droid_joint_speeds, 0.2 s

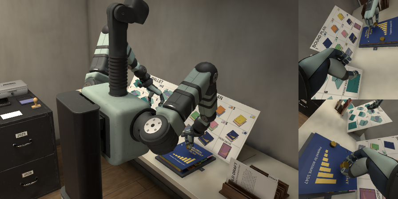R joints 124 -11 11 105 -24 6 -46, 461 13 89, -1 -1 -100, 45 89 -1, 17, tips 13 24 104, 17 54 106, 3 54 105, -11 48 102. L joints 151 24 -20 112 -24 -20 -54, 465 293 204, -11 -4 -99, -80 60 6, 36, tips 13 -15 104, 18 -64 105, 3 -63 105, -11 -64 102. Torso joints 737. Base. Camera -439 -806 843, 57 72 -39, 79 -61 3

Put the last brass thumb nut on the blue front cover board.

[-0.22, -0.02, 0.80, -0.72, 0.92, -0.35, 0.34, 0.97, 0.000, 0.000, 0.000, 0.000, 0.000, 0.000, 0.000, 0.000, 0.000, 0.000, 0.000, 0.000, 0.02, -0.01, 0.00, 0.01, 0.00, -0.01, 0.01, 0.55, 0.000, 0.000, 0.000, 0.000, 0.000, 0.000, 0.000, 0.000, 0.000, 0.000, 0.000, 0.000, -0.005, 0.000, 0.000, 0.00]
